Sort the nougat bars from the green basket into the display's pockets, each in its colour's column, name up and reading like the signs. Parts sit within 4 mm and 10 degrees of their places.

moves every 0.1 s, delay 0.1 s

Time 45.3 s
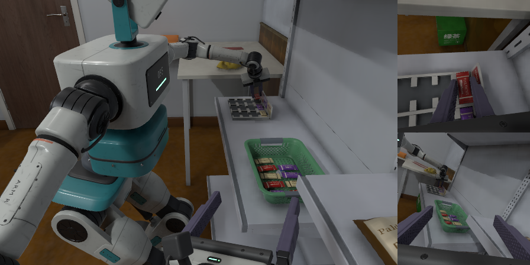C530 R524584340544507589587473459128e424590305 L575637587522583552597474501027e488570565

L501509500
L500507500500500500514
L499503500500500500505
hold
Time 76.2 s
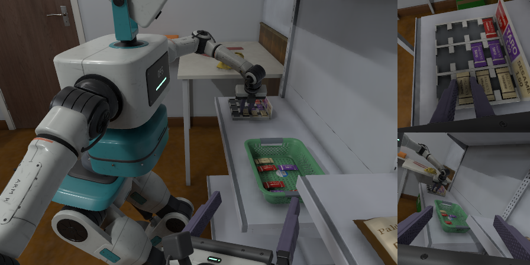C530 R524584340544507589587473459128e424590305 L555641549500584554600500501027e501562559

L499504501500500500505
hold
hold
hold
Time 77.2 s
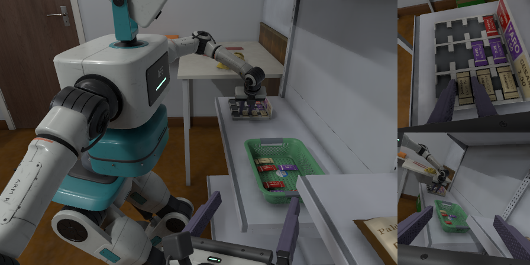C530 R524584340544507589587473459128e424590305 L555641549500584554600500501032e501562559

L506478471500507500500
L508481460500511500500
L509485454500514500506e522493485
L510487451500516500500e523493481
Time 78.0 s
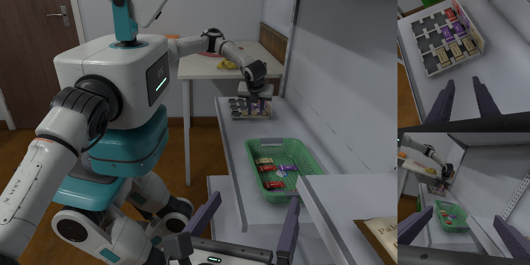C530 R524584340544507589587473459128e424590305 L561627516518584551594500467038e515558547

L510495448500517500500e522497472
L510496449499516500500e520496470
L510497448499516500500
L510497448500517500500
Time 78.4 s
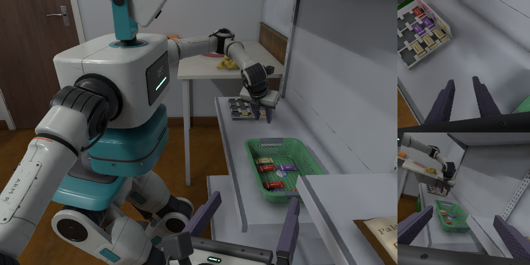C530 R524585340544507589587473459128e424590305 L565625492530584545583500444038e525556534

L511499448500517499500
L511501448499516499500
L510502447499516500500
L510502447500517500500
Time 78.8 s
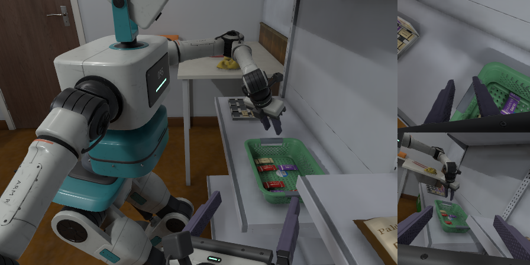C530 R524584340544507589587473459128e424590305 L570624469541584536566500425038e532556518

L510503448500517500500e508499466
Re500499501 L510503448499517500500e505498468
L511504447499517499500
L511505447499517499500
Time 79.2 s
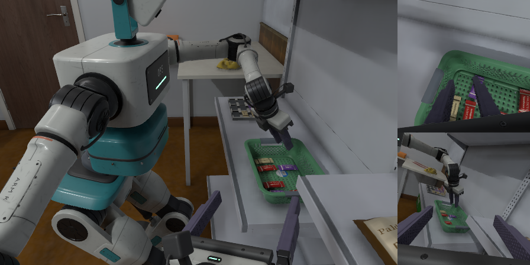C530 R524584340544507589587473459128e424589305 L574625445548584525545501411038e536556503

L510505447499517500500
L510508448499517500500
L510510451499516499500
L508512463499511499500
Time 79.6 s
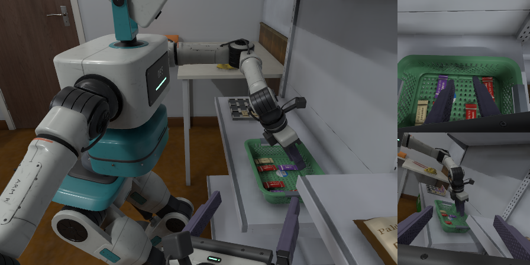C530 R524584340544507589587473459128e424590305 L578628422553584512521501402038e536558488

L505514476499506500500
L503509489
L501503497
hold
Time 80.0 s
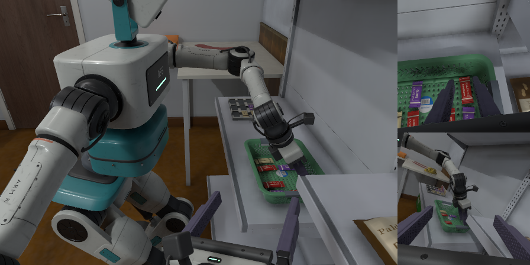C530 R524584340544507589587473459128e424590305 L580633410554584505510500400038e535562480

hold
hold
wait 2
L500500501
hold
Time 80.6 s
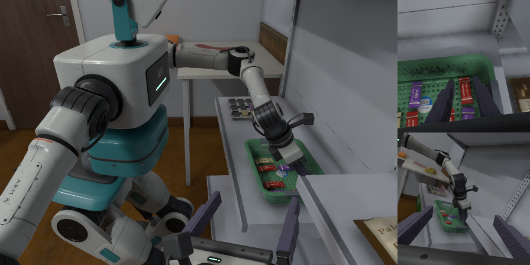C530 R524584340544507589587473459128e424590305 L580633410554584505510500400038e535562480

hold
hold
L500510499501499500500
L500520499501498499500
L499522499
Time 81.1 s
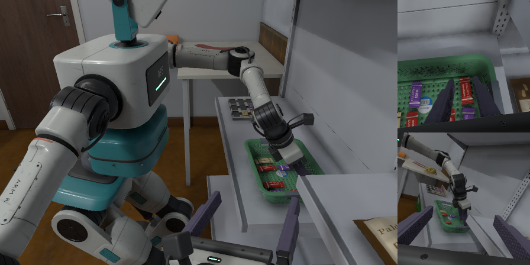C530 R524584340544507589587473459128e424590305 L580635410554584506510500401038e535563479

L499518500
L500513500
L500508500
L500504500
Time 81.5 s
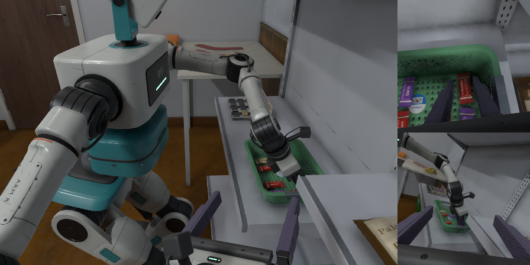C530 R524584340544507589587473459128e424590305 L580643410555583507512500401038e534567478

hold
hold
L500500500500500500485
hold
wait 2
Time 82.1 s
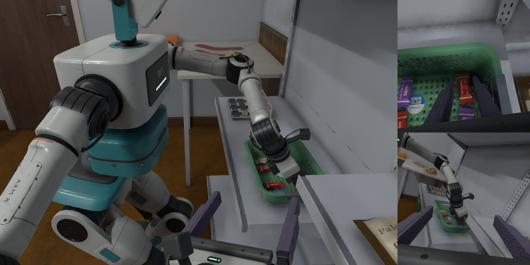C530 R524584340544507589587473459128e424590305 L580644410555583507512500401038e534568478

hold
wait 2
L500500499500500500495
hold
L500500500
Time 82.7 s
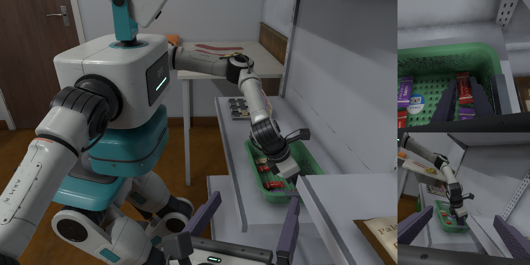C530 R524584340544507589587473459128e424590305 L580644410555583507512500401027e534568477

hold
L500498500
L500492500
L500485503
L499479516500498501500
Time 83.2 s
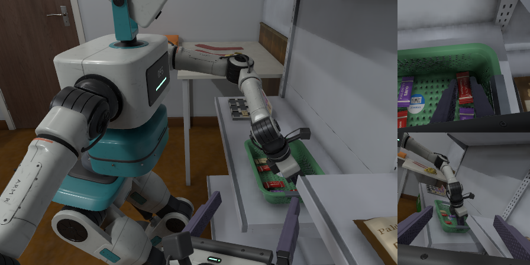C530 R524584340544507589587473459128e424590305 L580642410555583507512500401027e534567478

L497476530500495501500e505482526
L496477541500491500500e504483533
L496480549500488500500e503486535
Re500498499 L496482552501486500500e500487535
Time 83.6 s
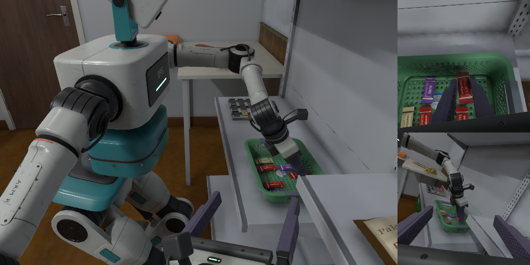C530 R524584340544507589587473459128e424590305 L579632422554583510519500402027e536561488

L495484553501486501500
L495485553501486501500
L496486554501486501500
L496487554501486500500
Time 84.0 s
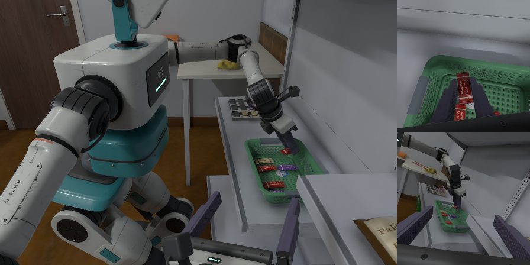C530 R524584340544507589587473459128e424590305 L577625445551584520538500407027e536556505

L495489554500486500500
L495490555500486500500e487493537
L496491555501486501500e486493534
L495493554501487501500e484496533
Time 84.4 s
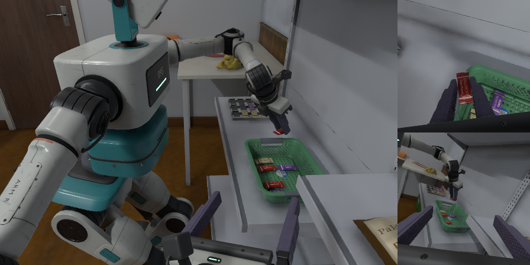C530 R524584340544507589587473459128e424590305 L576620469546584530556499417027e531553522

L495495554501487500500
L495497554501486500500
L496498554500486500500
L496500554500487500500
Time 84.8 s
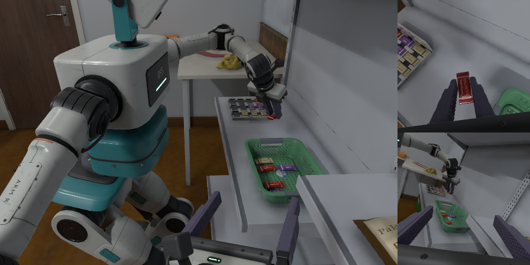C530 R524584340544507589587473459128e424590305 L574617493538584539572500430027e523553537

L495502554501487500500
L495503554501487500500e477501524
L495504553500487500500e476501523
L495506553500487500500e477504520
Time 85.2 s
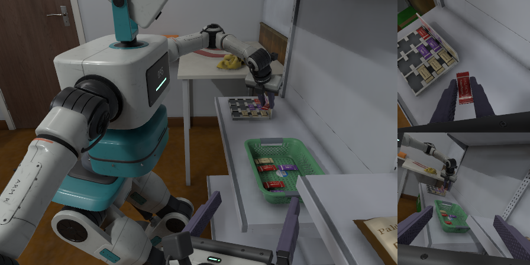C530 R524584340544507589587473459128e424589305 L572618517530584546584500446027e513554549

L496507553501487500500e479506517
L496507553501487500500e479503515
L495508552500487500500
L495509552500487500500
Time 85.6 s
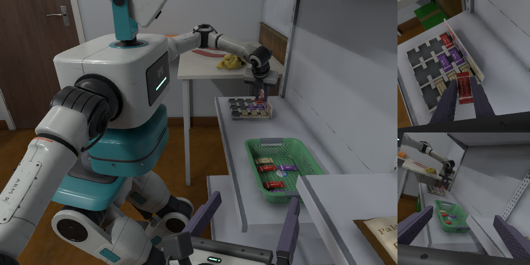C530 R524584340544507589587473459128e424590305 L570621541519584551593500464027e503556557

L496510552501487500500
L496512551501488500500
L496513551500488499500
L496513551500488499500
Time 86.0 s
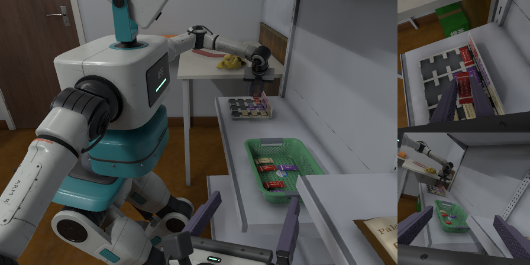C530 R524584340544507589587473459128e424590305 L568626564508584554599501484027e497558561

L496515548501489500500
L497516537501493500500
L498516524501497500500
L499509512
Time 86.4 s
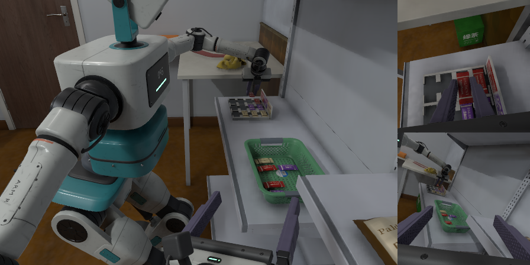C530 R524584340544507589587473459128e424590305 L567632584500584555600501500027e495560562

L500503503500500499500
hold
hold
hold
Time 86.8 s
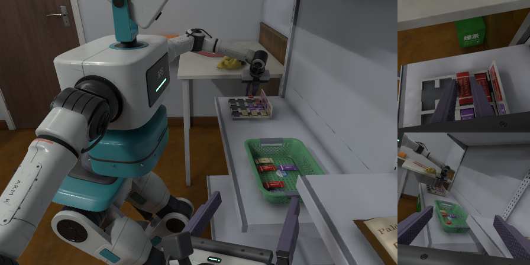C530 R524584340544507589587473459128e424590305 L566635587500583555600500500027e495561563

hold
L500507499
L499514499500500501500
L499516500
L500512500e502499499
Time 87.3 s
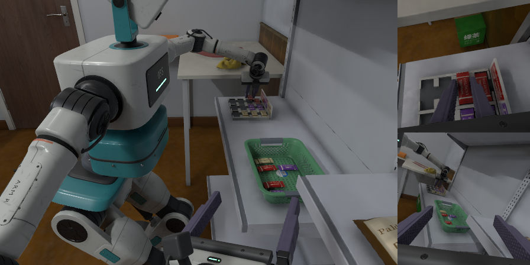C530 R524584340544507589587473459128e424590305 L566638587499583555600501501027e495561562

L500509499
L500506499500500500515
L499504500500500500505
hold
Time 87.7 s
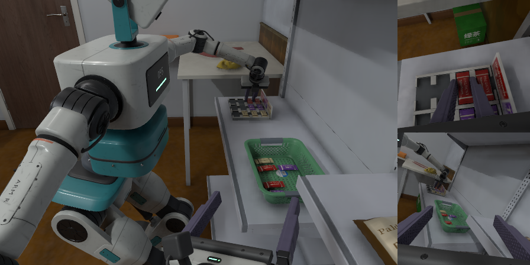C530 R524584340544507589587473459128e424590305 L566642587499583555600501501027e497562561

hold
hold
hold
hold
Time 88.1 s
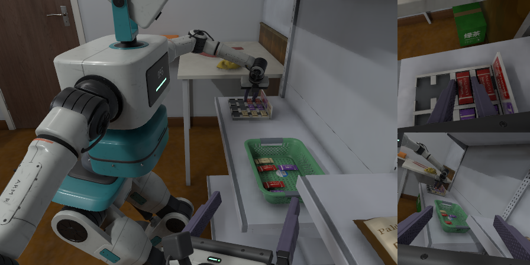C530 R524584340544507589587473459128e424590305 L566643587499583555600501500032e496562561

hold
L500492500
L499484498
L499477487500503500500
L500475473500507500500
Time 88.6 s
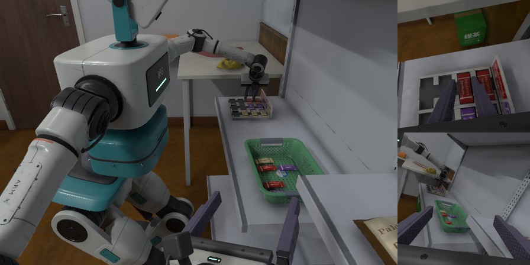C530 R524584340544507589587473459128e424590305 L566638586499583555600501500032e495561562

L499478462500511500500
L498483454499514500500
L498485450499515500500
L498487449499515501500
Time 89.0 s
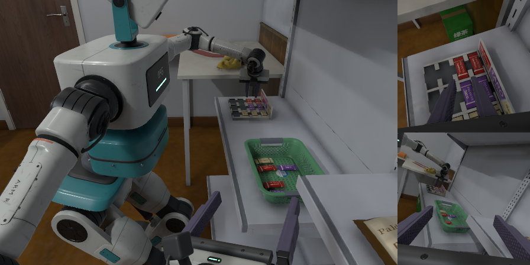C530 R524584340544507589587473459128e424590305 L565628568510584554598500481032e492559564

L499488449499515501500
L499488449499516501500e508493495
L498489448499516501500
L498492447499516501500
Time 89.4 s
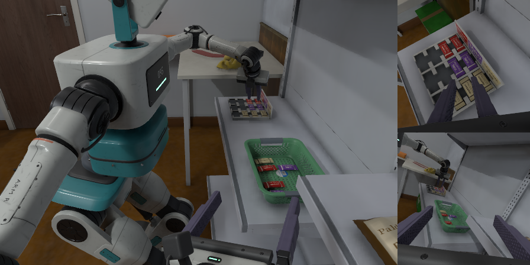C530 R524584340544507589587473459128e424589305 L564623545522584549591500458032e493558563

L498497447499516501500
L498499447499516501500
L498500447499516501500
L499500446498516500500e523494483
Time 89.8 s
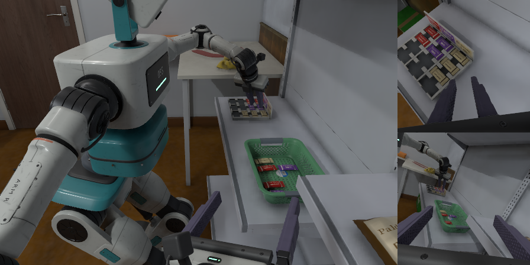C530 R524584340544507589587473459128e424589305 L563621522533585542578501437032e501556559

L499500446498516500500
L498499446499516501500
L498500447499516501500
L498500446499517501500
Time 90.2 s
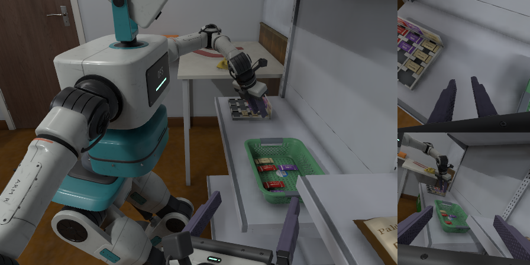C530 R524584340544507589587473459128e424590305 L562621498541585531560500420032e512555550

L498500446499517501500e524495471
L499500446499516501500e523495470
L499500446499516500500e521496469
L498503447499517501500
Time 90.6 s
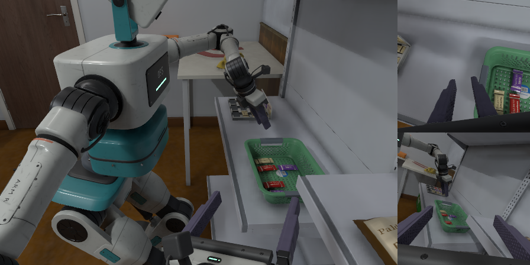C530 R524584340544507589587473459128e424589305 L561621474547586519538500407032e523553537

L498512451499516501500
L499523459499515500500
L500527474499511500500
L500525489499505500500
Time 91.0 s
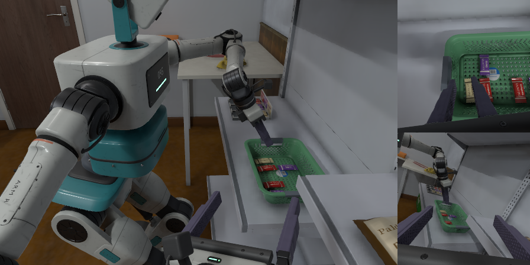C530 R524584340544507589587473459128e424590305 L560628454549587508515500401032e531555523

L500516497499502500500
hold
L500500501500500500500
hold
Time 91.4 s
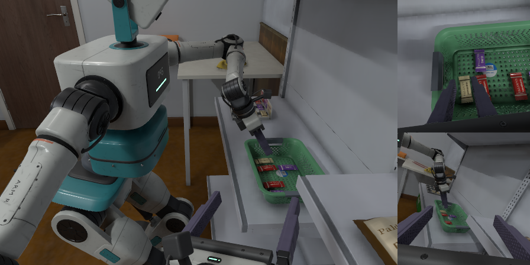C530 R524584340544507589587473459128e424590305 L560633452549587506513500401032e531560522

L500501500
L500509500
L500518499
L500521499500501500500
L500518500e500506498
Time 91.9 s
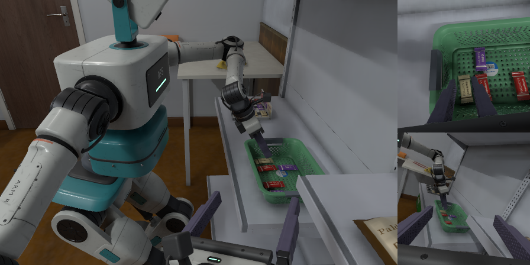C530 R524584340544507589587473459128e424590305 L560637452549587506513500401032e532562521

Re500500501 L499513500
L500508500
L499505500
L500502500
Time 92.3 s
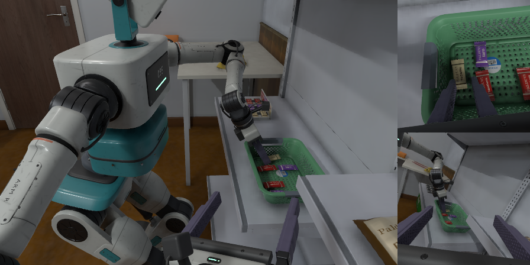C530 R524585340544507589587473459128e424590305 L560643452550587506512500401032e532565520

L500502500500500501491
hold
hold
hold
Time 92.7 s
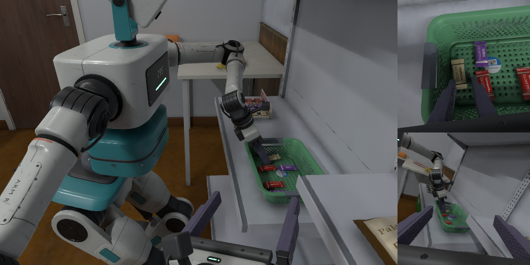C530 R524584340544507589587473459128e424590305 L560643452549587506512500401032e532565520

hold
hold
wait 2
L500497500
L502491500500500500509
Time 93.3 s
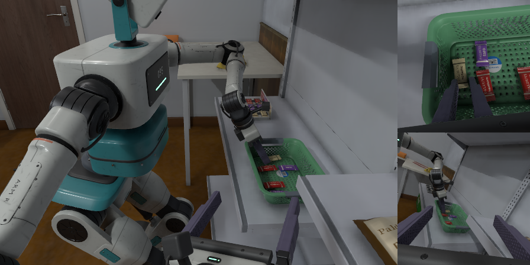C530 R524584340544507589587473459128e424590305 L560643452549587506512500401023e532565520

L508481502500500499500
L514475504500501498500e498483508
L517479504
L515489504
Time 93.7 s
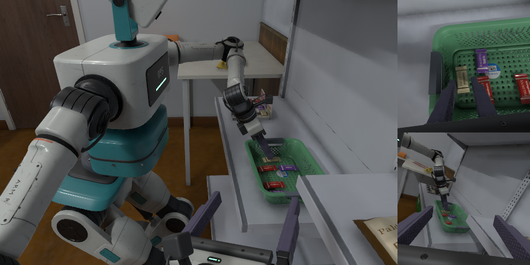C530 R524584340544507589587473459128e424590305 L563636453550586506511500401032e531560522

L509496502
L503499501
hold
hold
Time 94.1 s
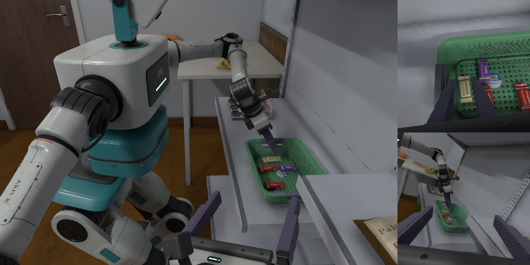C530 R524584340544507589587473459128e424590305 L567633454551586506511500401032e531559523

L500510500
L501519500
L501521500499501500500
L500518500
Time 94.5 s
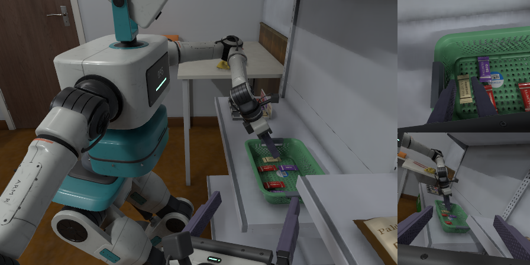C530 R524584340544507589587473459128e424590305 L568639454551586506511500401032e531561523

L500513500500500500500
L500509500
hold
L499501500
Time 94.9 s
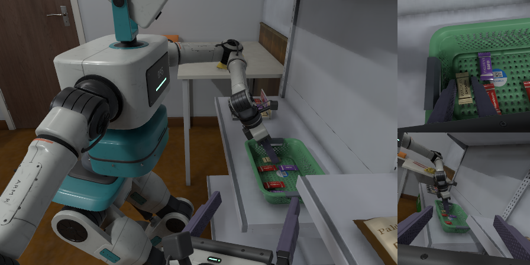C530 R524584340544507589587473459128e424590305 L568644454551586505511500401032e531564523

L499500499500500500491
hold
hold
hold
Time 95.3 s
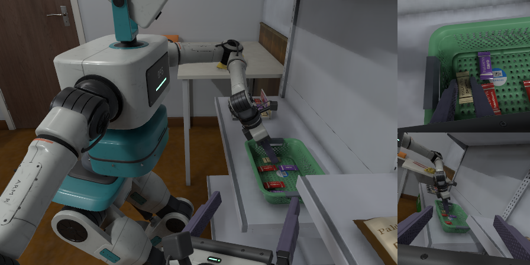C530 R524584340544507589587473459128e424590305 L567644454551586505511500401027e531565522

hold
L500500500500500500495
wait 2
L500492500
L500483501500501500500
L500473501500505500500e497482509
Re501500500 L500465501500509500500e493477515
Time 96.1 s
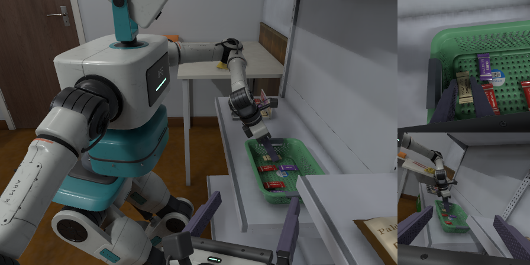C530 R524584340544507589587473459128e424590305 L567640454551586505510500400027e531563523

L498463507500513500500e487478525
L497466515500517500500
L494476525500518501500
L492486533500518501500
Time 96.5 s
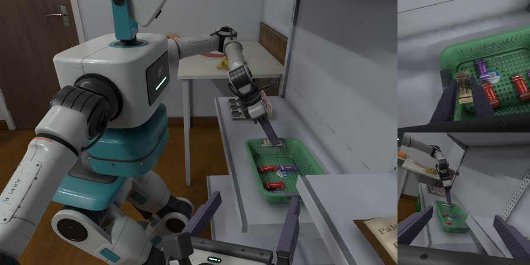C530 R524584340544507589587473459128e424589305 L567625457551586495490500400027e525554534

L491493537500518500500
L490498538500518500500
L490501538500518500500
L490501538500518500500
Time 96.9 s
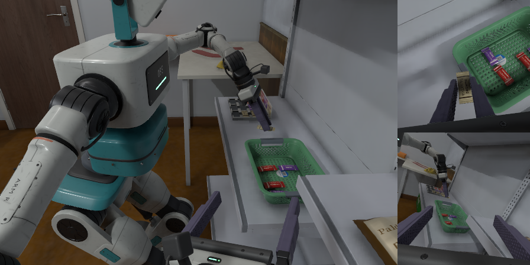C530 R524584340544507589587473459128e424590305 L563621473547586481463499407027e505554556

L490500539500518500500
L491500539501518500500
L491500539501519500500
L490501539501519500500
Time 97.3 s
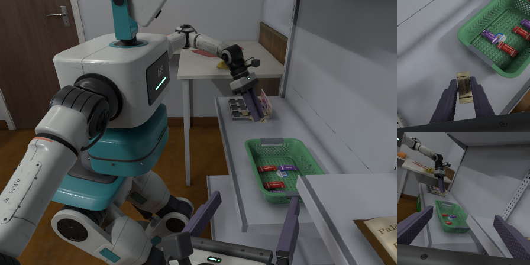C530 R524584340544507589587473459128e424590305 L559621490540586469439499420027e482558568

L490502539501519500500e470508504
L490502538501518500500e477508502
L490503537500518500500e483506501
L490505538500519500500
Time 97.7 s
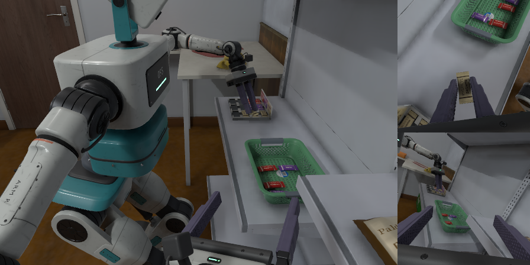C530 R524584340544507589587473459128e424590305 L554621508530586459420500440027e467561571

L490507538501519500500
L490509537501519500500
L491510537501519500500
L491511537501518500500
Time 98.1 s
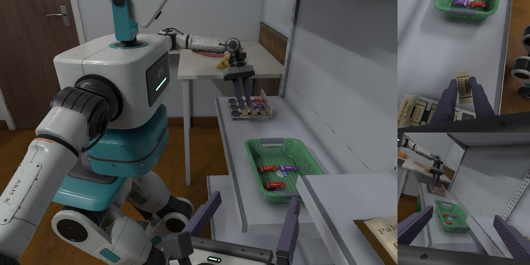C530 R524584340544507589587473459128e424590305 L550624524518586452406500465027e464562571

L490513537501518500500
L491515535501518500500
L493517527501513500500
L495518518501508500500
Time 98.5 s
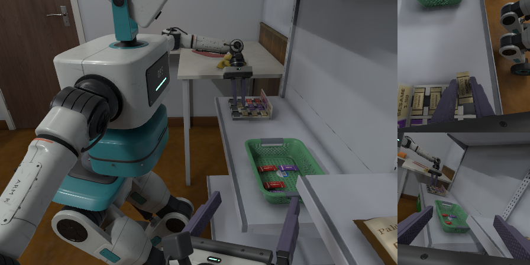C530 R524584340544507589587473459128e424590305 L546630541504586449400500492027e469561571

L498512510
hold
hold
hold
